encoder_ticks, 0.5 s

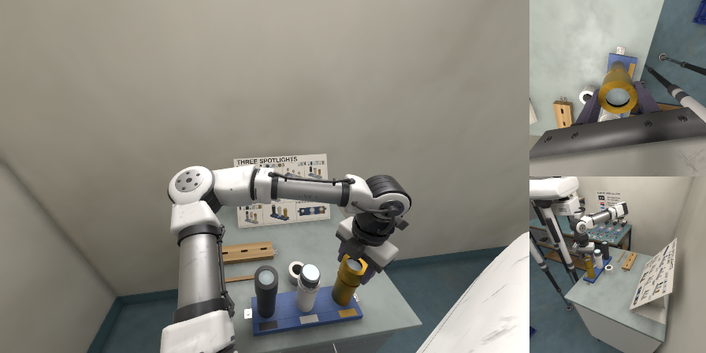R joints 6 108 78 122 -111 -90 -41, 370 -367 1062, 0 -1 -100, -100 -1 0, 56. Torso joints 670. Base. Camera 249 -44 1485, 75 -42 -51, -49 -87 0
2113,3275,2931,3437,782,1019,1587,56,670,0,0,2048

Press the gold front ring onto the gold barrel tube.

2115,3261,2953,3446,805,1032,1583,46,670,0,0,2048
